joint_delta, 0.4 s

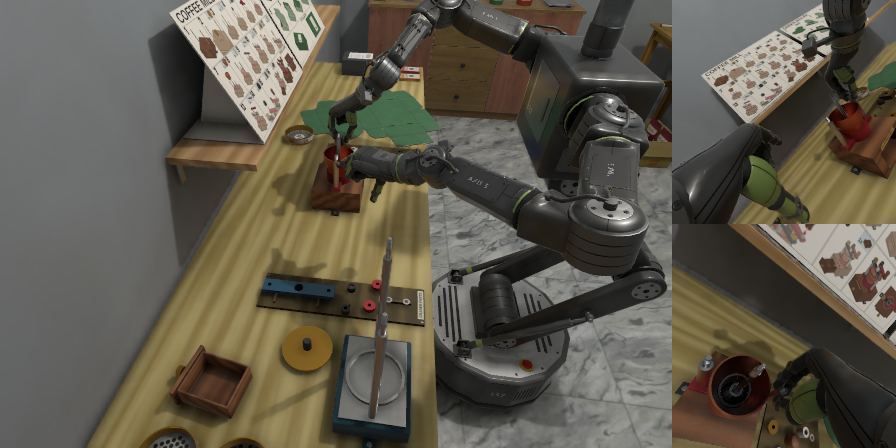R joints 109 17 -119 90 69 -63 93, 581 -59 170, 1 1 -100, 98 -19 1, 5, tips 15 35 124, 24 56 125, 6 55 125, -10 43 56, -22 42 51. L joints 96 74 -105 123 36 -25 56, 510 213 218, 43 -24 -87, -77 41 -49, 65, tips 15 8 124, 15 -101 125, 6 -43 74, -10 -40 66, -21 -39 59. Torso joints 357. Base. Camera 448 977 760, 11 -74 -66, -99 -14 0

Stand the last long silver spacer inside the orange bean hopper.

R498495484498496514511499t500499500i500501500m500501500r500499500l500500500 L500500500500500500500501t500500500i500500500m500500500r500500500l500500500 B500500500
